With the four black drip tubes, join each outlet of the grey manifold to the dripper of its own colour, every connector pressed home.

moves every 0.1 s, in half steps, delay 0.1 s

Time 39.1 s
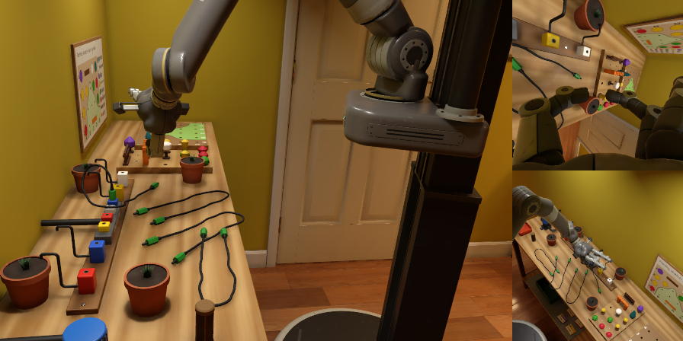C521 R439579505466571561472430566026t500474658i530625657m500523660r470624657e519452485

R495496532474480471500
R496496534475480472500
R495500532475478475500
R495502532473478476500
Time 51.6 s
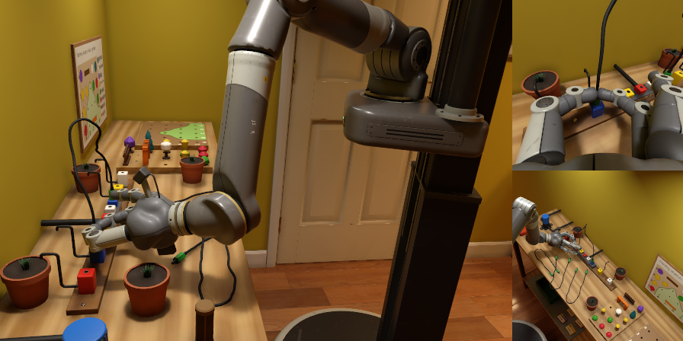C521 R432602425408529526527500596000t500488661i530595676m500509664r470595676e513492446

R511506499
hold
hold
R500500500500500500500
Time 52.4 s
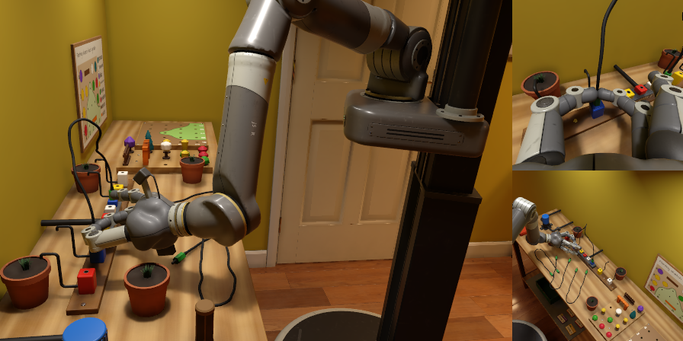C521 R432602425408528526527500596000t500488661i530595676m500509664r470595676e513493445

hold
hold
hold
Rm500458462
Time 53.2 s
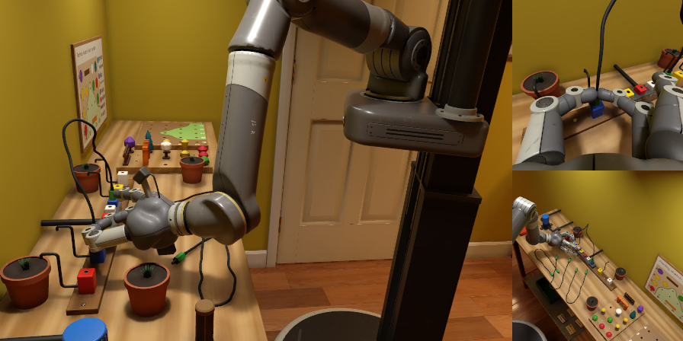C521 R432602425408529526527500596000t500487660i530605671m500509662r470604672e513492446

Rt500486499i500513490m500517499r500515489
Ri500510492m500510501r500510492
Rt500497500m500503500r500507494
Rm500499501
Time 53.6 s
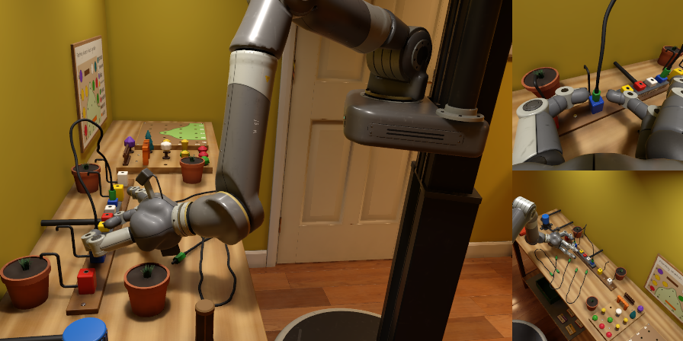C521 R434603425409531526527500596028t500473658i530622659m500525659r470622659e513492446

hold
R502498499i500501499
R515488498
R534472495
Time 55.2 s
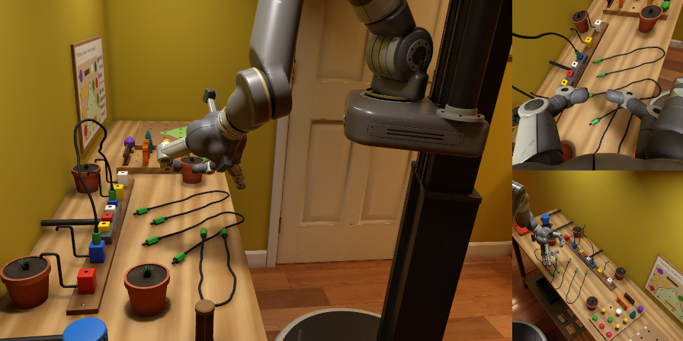C521 R471580451447568551582525552026t500474658i530625657m500523660r470625657e527451468

R480494555464552493500
R464494550460548495500
R447496545456546495500
R438496541456544495500
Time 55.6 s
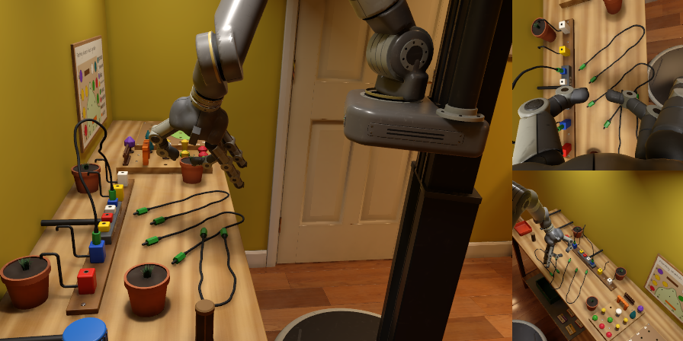C521 R467579464473586543596528503026t500474658i530625657m500523660r470625657e527445482

R434498542458546494500
R434500542458546491500
R434504542459546488500
R434510542463546487500
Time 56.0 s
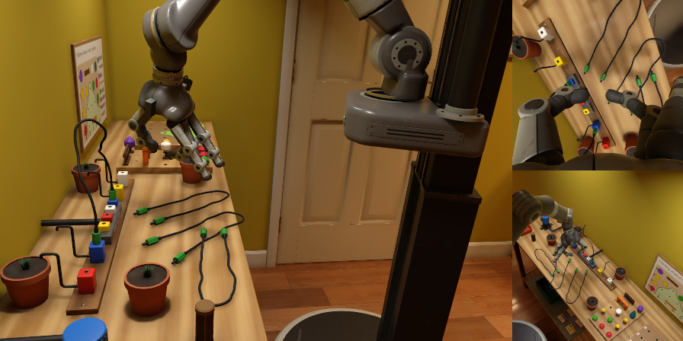C521 R453578472490597520591518462026t500474658i530625657m500523660r470625657e523446499

R439534539466544485500e446566583
R445564533471540484500e435592593
R460588527479530487500e438604585
R479600516489516492500e449604568
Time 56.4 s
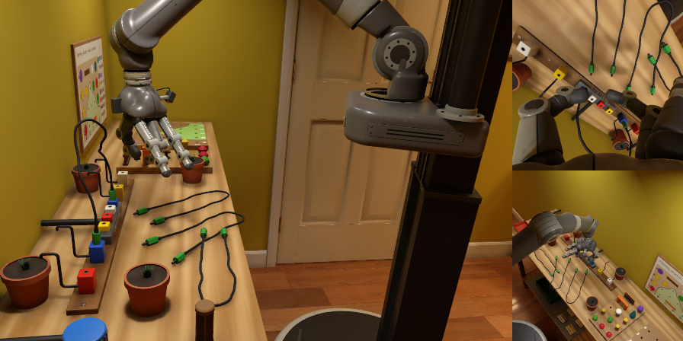C521 R441588480504600497574495433026t500474658i530625657m500523660r470625657e511461518

R493590504496506497500e464588550
R499564498e478560531
R502538499e490534519
R502516499e497518515
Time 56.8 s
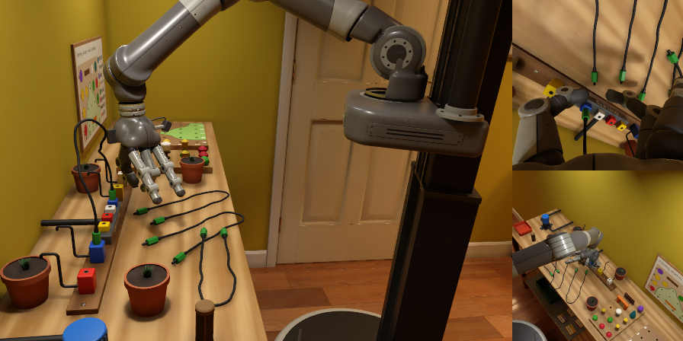C521 R439605481507600494570491429026t500474658i530625657m500523660r470625657e503480529

Re500510512
hold
hold
hold
R501504502498502501500
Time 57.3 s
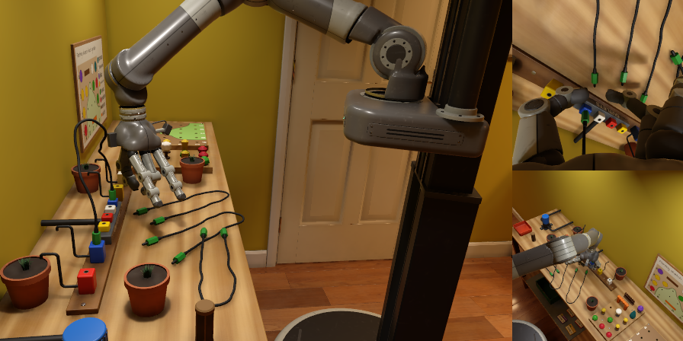C521 R439606481507600494571491430026t500474658i530625657m500523660r470625657e502483531

R507516508500510500500
R513528516500516500500
R516542516500518500500
R514550517500518500500
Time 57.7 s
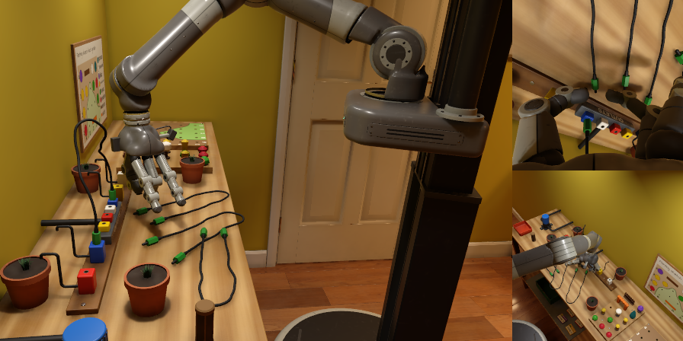C521 R441611483506600493564491424026t500474658i530625657m500523660r470625657e502483532

R509544511500512500500
R502530503
R501516502
hold
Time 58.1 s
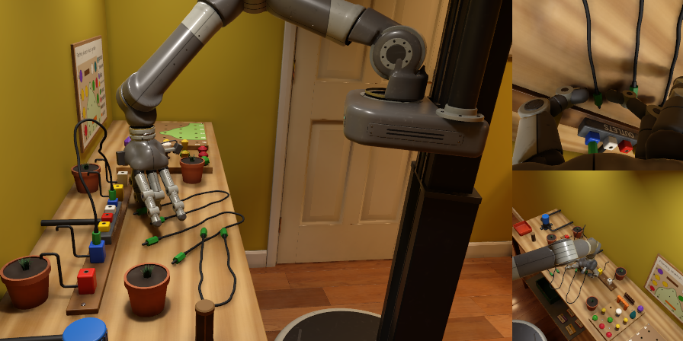C521 R442619485506600493558491419026t500474658i530625657m500523660r470625657e501487532

hold
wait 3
R500502500
R500506500
R500506500
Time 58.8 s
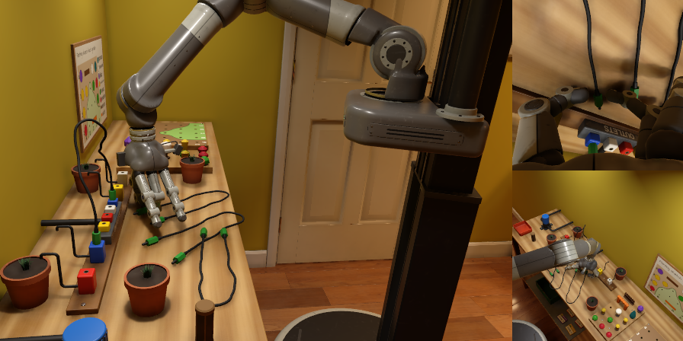C521 R442620485505600493559491419026t500474658i530625657m500523660r470625657e501487532

R500506500
R502506499
R502506499
R502508499
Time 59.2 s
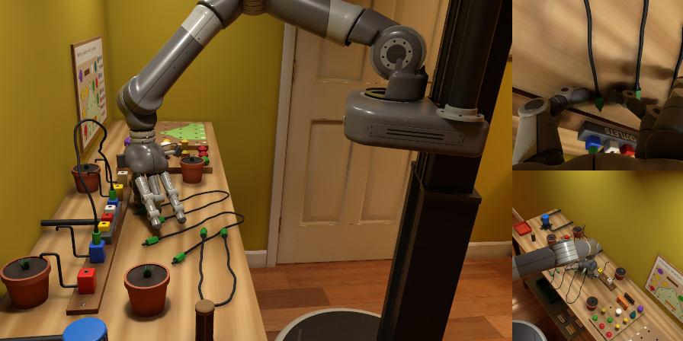C521 R442621485505600493559491419026t500474657i530625657m500523660r470625657e500488532

R500500500t500500501
R502498499
hold
hold
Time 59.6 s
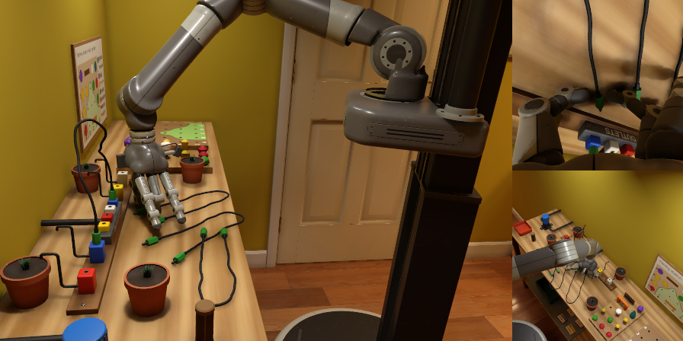C521 R442621485505600493559491419026t500474657i530625657m500523660r470625657e500488532

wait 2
Rt500505500m500495500
R501502497
Rm500495500
R500500500t500503500m500495500
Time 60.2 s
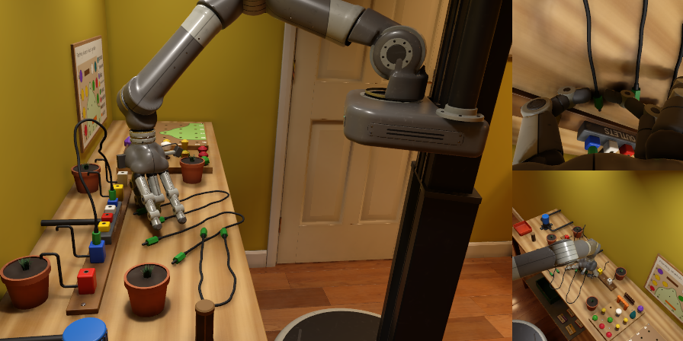C521 R442621484505600493559491419018t500478658i530625657m500520660r470625657e500488532

Rt500503501m500495500
Rt500503500m500495500
Rt500504500m500495500
Rt500504500m500495500
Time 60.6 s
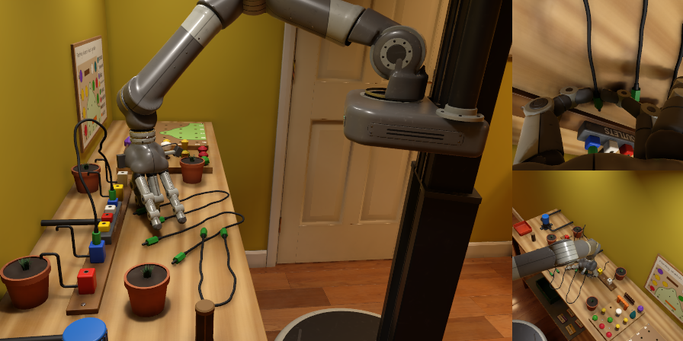C521 R442621485505600493559491419010t500481658i530625657m500514660r470625657e500488532

Rt500504500m500495500
Rt500499500m500499500
Rt500502498i500498502m500496497r500498502
Ri500495504m500496497r500495505
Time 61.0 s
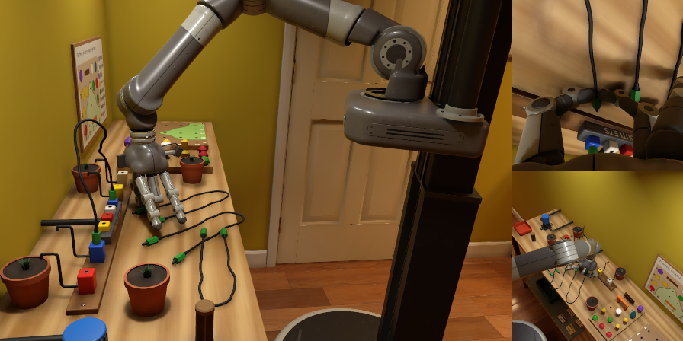C521 R442621485505600493559491420004t500483658i530625657m500511661r470625657e500488532

R500500500t500503498i500494505m500495497r500493506
R500496500t500503499i500493506r500492506
R500494500i500492506m500497499r500494505
Ri500492506m500497499r500492506
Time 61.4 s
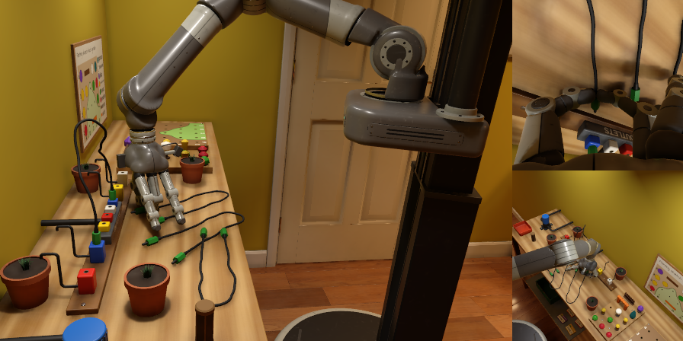C521 R442621485505600493559491420001t500484657i530619662m500508659r470616664e500488532

Rt500503499i500493505m500496498r500492505
Ri500492505m500495498r500494504
Rt500503499i500492505r500493504
R500490500t500505498m500493497r500493504
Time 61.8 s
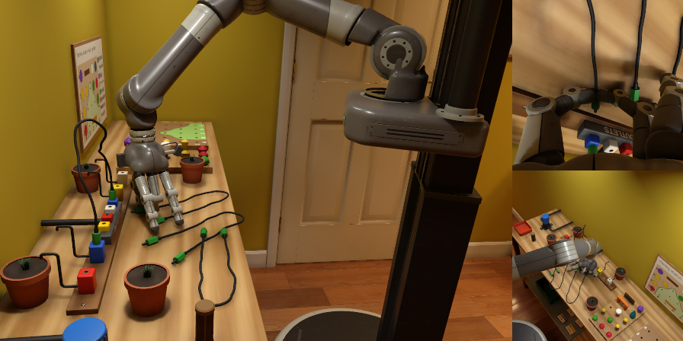C521 R442620485506600493559491420000t500485657i530609669m500508659r470609669e501487532

R500466500m500492496r500496502
R503434501501498502500t500506497i500499500m500491495
R505404502507492505500t500507497i500501499m500490495r500502499
R511384503517482506500m500489494
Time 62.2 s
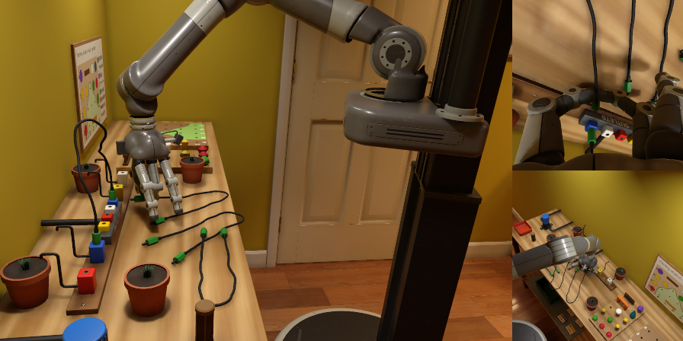C521 R443610485504600494560493420000t500485657i530604672m500508660r470604672e503482532

R518376504528472509500t500507496i500502499m500488493r500502499
R523382508538462511500t500508496i500502499r500502499e549404445
R525392509544458510500t500508495i500503498m500487492r500502498e546420440
R526402510550458507500t500509495m500485491r500503498
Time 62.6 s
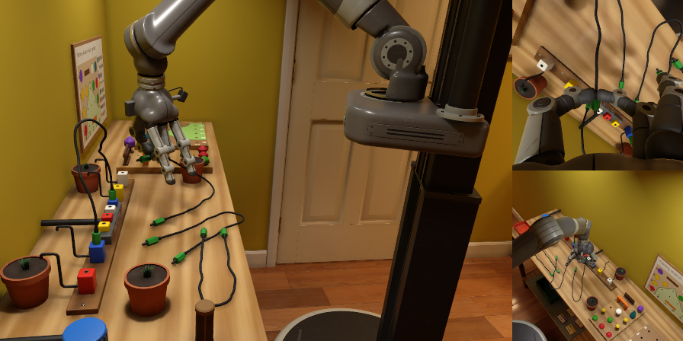C521 R447584487495598517577515438000t500486658i530607670m500508660r470606671e513460524

R525406509552458503500i500503498r500503498
R525408509552458498500t500510494m500484490
R525408511554460495500m500483489
R525410511556464494500t500511494m500482489e528472448
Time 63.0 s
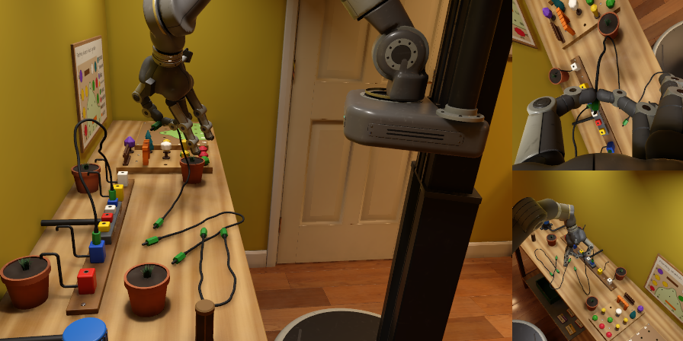C521 R452563489482586548591533475000t500486658i530609668m500508660r470609669e523446510

R524412510557466491500e524480452
R519422505557466491500t500512493m500481488e518488454
R511446496555462492500t500513493m500480487e504498454
R500480484553458496500t500513492i500499501m500479486r500499500e485512458
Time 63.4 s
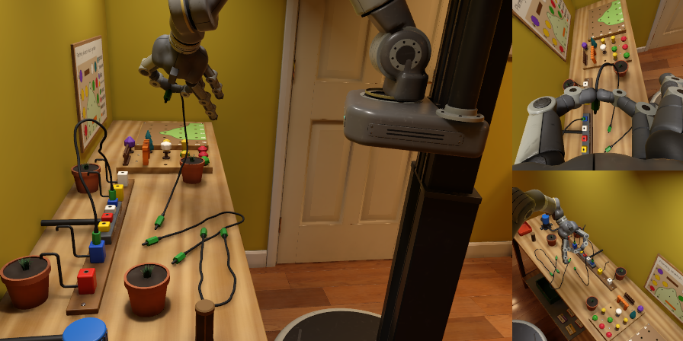C521 R457544491470562572594530514000t500486658i530610668m500508661r470609669e530441500

R482524469547454501500
R467564454541450507500t500514491i500498501m500478484r500499501
R459592443538448511500e424586437
R457604439538450515500t500515490i500498501m500476483r500499501e418608427
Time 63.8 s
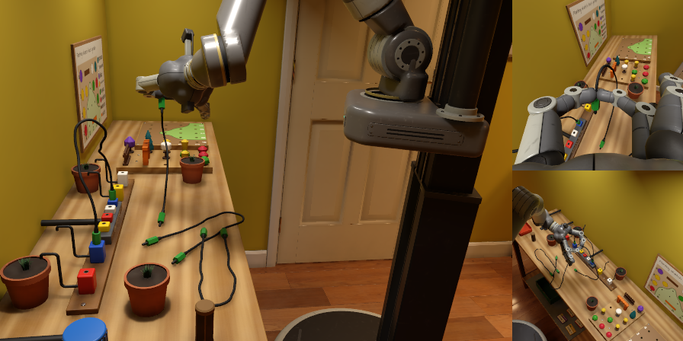C521 R451551484442536573581520555000t500486658i530608669m500508661r470609669e522448491

R456604442538456518500e427622415
R457600444538462518500t500516490i500499501m500475482r500498501e443632410
R451596449538470518500e456638417
R442592457534476515500t500517489i500498501m500474481r500498501e476636412
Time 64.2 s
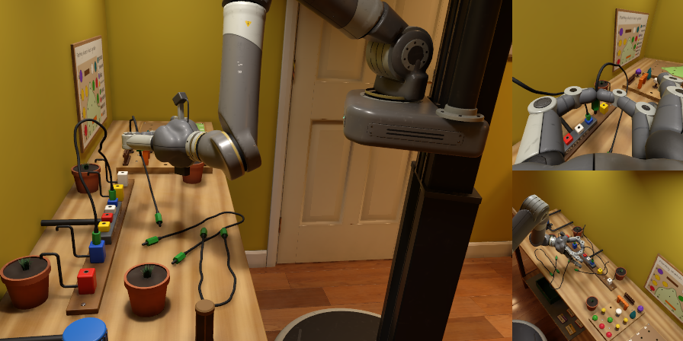C521 R441572471419508559559508580000t500486658i530607670m500508661r470607670e507473473

R439582468522486511500e487612436
R443568479509494504500t500518488i500498501m500472479r500498501
R458556494
R475546500i500499501m500471478r500498501
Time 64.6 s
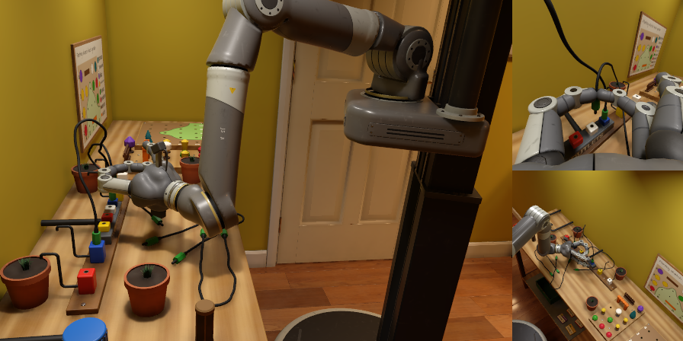C521 R428589465415494552553500585000t500487658i530605671m500508661r470605671e502499460

R490528499t500519487i500498501m500470477r500498501
hold
R499502503499498498500t500520486i500498501m500469476r500498501
hold
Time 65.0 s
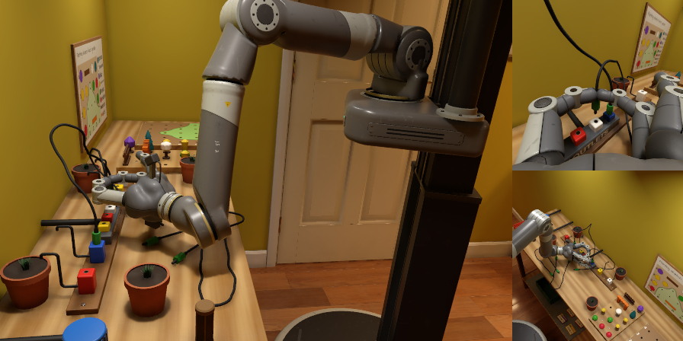C521 R425593464415494552552500585000t500487658i530603672m500508661r470603672e501505460

Ri500499501m500468474r500498501
Rt500521485i500498501r500498501
Rm500467473
hold
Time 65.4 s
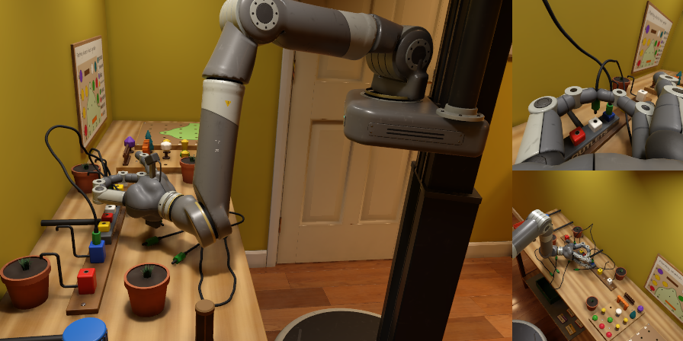C521 R425594465414495551551500586000t500487658i530601673m500508661r470601673e501505460

Rt500522484i500499501m500466472r500498501
Ri500499501m500465471
R502508499
R502520499t500523482i500498501m500464469r500498501
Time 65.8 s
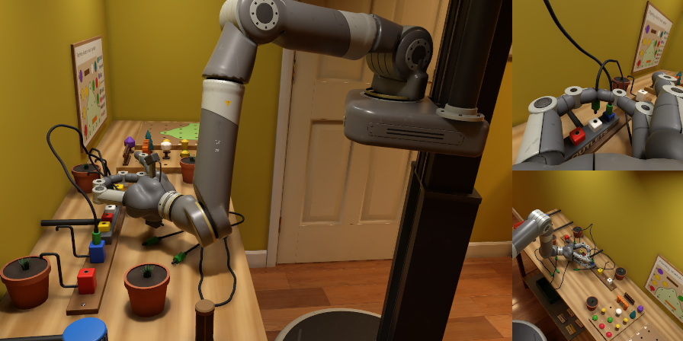C521 R425594465414495551551500586000t500487659i530600674m500508661r470600674e501505461

R502522499
R502516499t500524482m500463468r500498501
R499510503
R496510505t500525481i500498501m500462466r500498501
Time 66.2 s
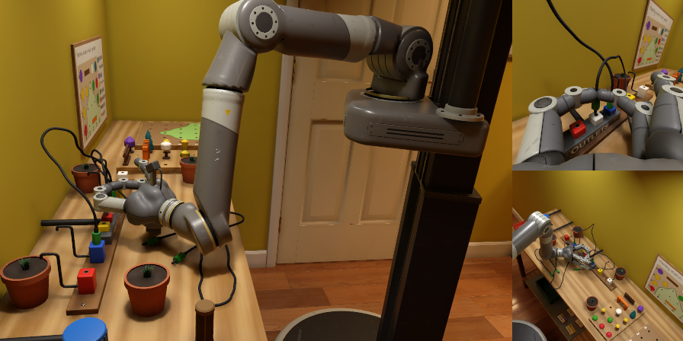C521 R426598464414495551551500586000t500487659i530599675m500508661r470598674e501508459

R497510502e496514505
R503512498t500526480i500498501m500462465r500497501e496516505
R505510497e501508497
R507506496e502506495
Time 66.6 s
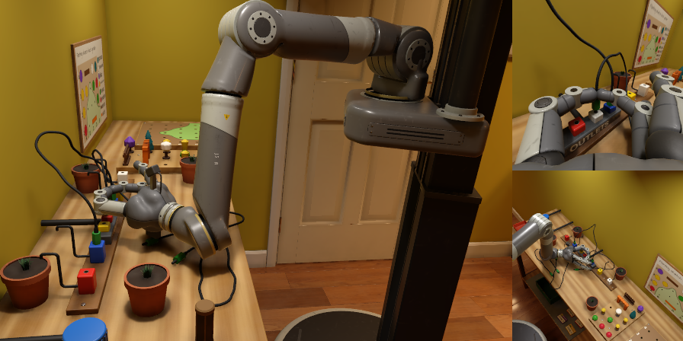C521 R426600465414495551552500586000t500487659i530597676m500508662r470596675e500511460

hold
R503504498
hold
hold
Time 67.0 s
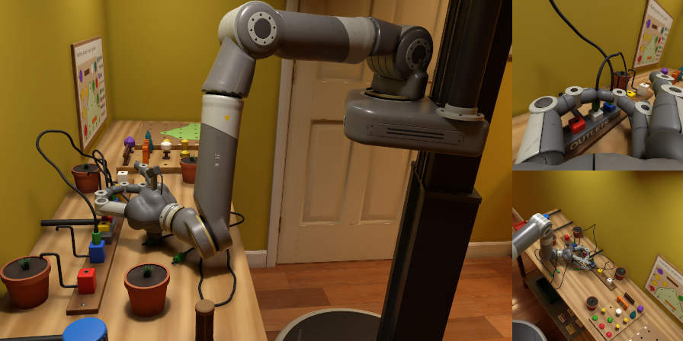C521 R426600464414494551551500586000t500487659i530597676m500508662r470595676e500511460

hold
R505512497
R507522496
R507528496
R505532497
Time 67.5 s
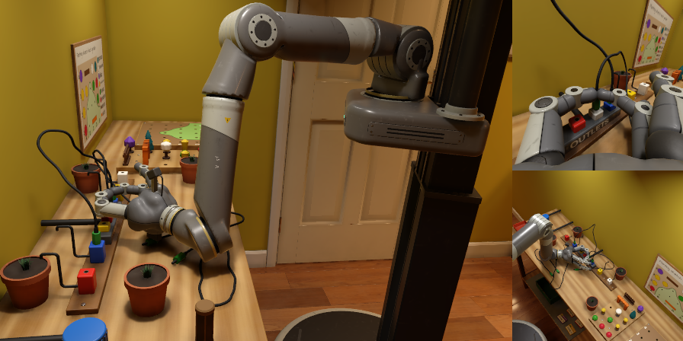C521 R426601464414494551551500586000t500487659i530597676m500508662r470595676e500513459

R505528497
R503528498
R503520498498500497500t500526480i500499500m500460464r500500501
R503510498
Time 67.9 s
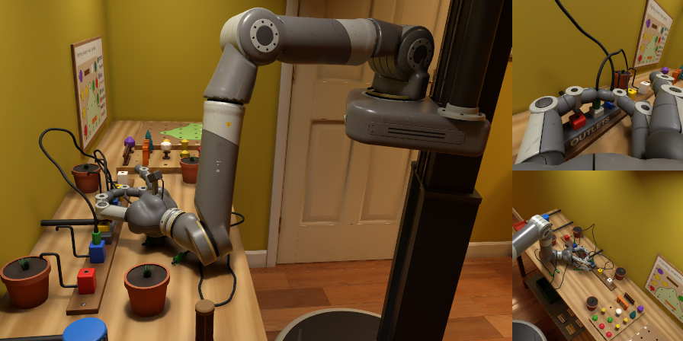C521 R426602464414493551551500586000t500488659i530597676m500509662r470595676e501514459

R503504498
R503502498t500526479i500499500m500460463
hold
R503506498
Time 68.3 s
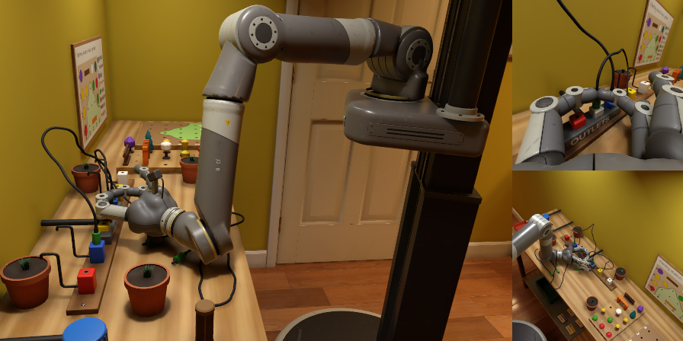C521 R426602464414494551551500586000t500488659i530595676m500508662r470595677e501513459

hold
hold
R500500500500500500500
hold
hold
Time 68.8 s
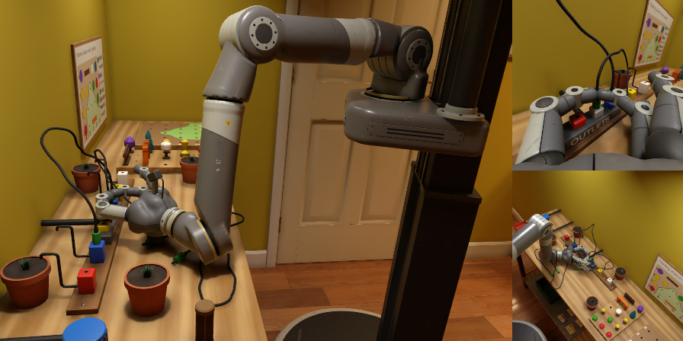C521 R426602464414494551551500586000t500488659i530594676m500508662r470595677e501513458

hold
Rt500524480i500502499m500462465r500501499
R503504498499500498500t500513488i500512494m500477480r500512494
R505506497t500496497i500520489m500501494r500517491
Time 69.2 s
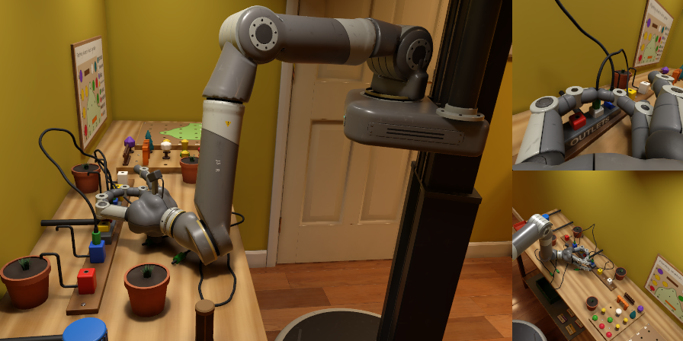C521 R426602464414494551551500586000t500488659i530595676m500508662r470595676e501513458

Rt500487499i500523486m500515498r500521487
Rt500486499i500519487m500517498r500516489
Rt500486501i500512490m500515501r500513490
Rt500493500m500506500r500509492
